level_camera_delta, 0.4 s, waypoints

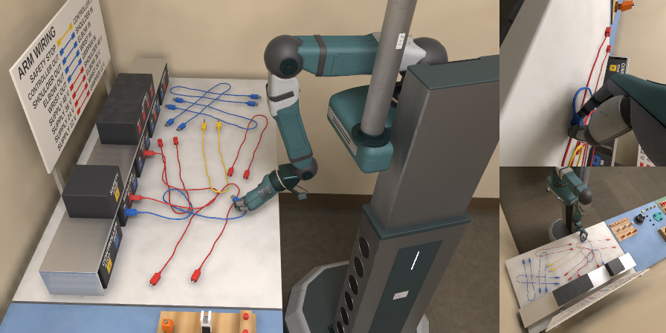R -16 1001 966, -58 67 46, -63 -1 -78, 4, tips 14 33 125, 16 60 125, 6 44 69. Base. Camera 1814, 1 66 75, 100 -1 0

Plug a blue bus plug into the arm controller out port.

R500468499500500499496t505535484i507468483m500500497 B500500500
